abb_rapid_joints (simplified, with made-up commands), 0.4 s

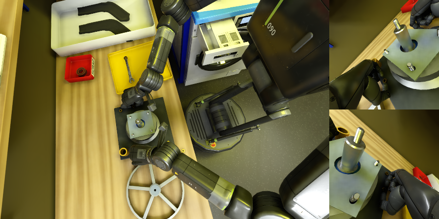R joints 52 21 -80 81 16 -63 74, 542 -63 12, 7 0 -100, 100 -2 7, 9, tips 17 30 106, 18 65 108, 6 43 74, -9 40 66, -21 39 59. L joints 48 38 -72 86 30 -44 43, 540 159 15, 7 -2 -100, -95 30 -8, 9, tips 18 -30 107, 18 -65 107, 6 -44 74, -10 -40 66, -21 -39 59. Torso joints 372. Base. Camera 412 222 710, -2 -31 -95, -97 23 -6
T_ROB_R: MoveAbsJ [52.1,21.4,-80.3,81.2,15.6,-63.3,74.3], v10, fine, tool0;
T_ROB_R: g_MoveTo 8.8;
T_ROB_R: Set_thumb [16.8,30.1,105.9];
T_ROB_R: Set_index [17.9,64.5,107.8];
T_ROB_R: Set_middle [6.4,43.3,74.0];
T_ROB_R: Set_ring [-9.4,39.8,66.2];
T_ROB_R: Set_little [-21.1,39.2,59.4];
T_ROB_L: MoveAbsJ [47.8,37.8,-72.4,86.0,30.3,-43.8,43.3], v10, fine, tool0;
T_ROB_L: g_MoveTo 9.0;
T_ROB_L: Set_thumb [17.6,-30.2,106.7];
T_ROB_L: Set_index [17.8,-64.6,107.4];
T_ROB_L: Set_middle [6.4,-43.8,73.8];
T_ROB_L: Set_ring [-9.8,-40.3,65.8];
T_ROB_L: Set_little [-21.4,-39.0,59.4];
Set_torso [371.9];
Set_base [0.0,0.0,0.0];

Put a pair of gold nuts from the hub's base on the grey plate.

T_ROB_R: MoveAbsJ [52.0,21.2,-80.4,80.8,15.5,-63.0,74.3], v10, fine, tool0;
T_ROB_R: g_MoveTo 4.6;
T_ROB_R: Set_thumb [17.5,33.3,106.7];
T_ROB_R: Set_index [17.9,60.5,107.8];
T_ROB_R: Set_middle [6.4,43.2,74.0];
T_ROB_R: Set_little [-21.0,39.3,59.4];
T_ROB_L: MoveAbsJ [47.5,37.6,-72.5,85.3,30.1,-43.3,43.2], v10, fine, tool0;
T_ROB_L: g_MoveTo 4.2;
T_ROB_L: Set_thumb [17.7,-34.1,106.2];
T_ROB_L: Set_index [17.8,-60.6,107.4];
T_ROB_L: Set_middle [5.7,-43.9,74.3];
T_ROB_L: Set_ring [-9.8,-39.8,65.0];
T_ROB_L: Set_little [-20.7,-38.3,58.6];
Set_base [0.0,-0.1,0.0];
